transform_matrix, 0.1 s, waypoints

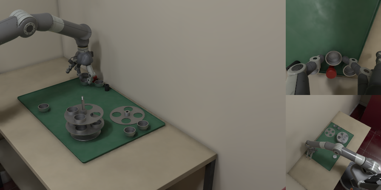R 606 509 45, -1 2 -100, -61 80 2, 55, tips 0 -41 176, 30 124 157, 0 38 178, -30 124 157. Base. Camera 653 -1401 999, 13 86 -49, 99 -15 0
matrix: -0.796 -0.606 -0.014 0.606 -0.606 0.795 0.015 0.509 0.002 0.020 -1.000 0.045; gripper: 0.055; thumb: 0.000 -0.041 0.176; index: 0.030 0.124 0.157; middle: 0.000 0.038 0.178; ring: -0.030 0.124 0.157
base: 0.000 0.000 0.000

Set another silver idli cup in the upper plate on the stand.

matrix: -0.804 -0.595 -0.015 0.607 -0.595 0.804 0.018 0.509 0.001 0.023 -1.000 0.044; gripper: 0.048; thumb: 0.000 -0.037 0.176; middle: 0.000 0.034 0.178; ring: -0.030 0.124 0.158
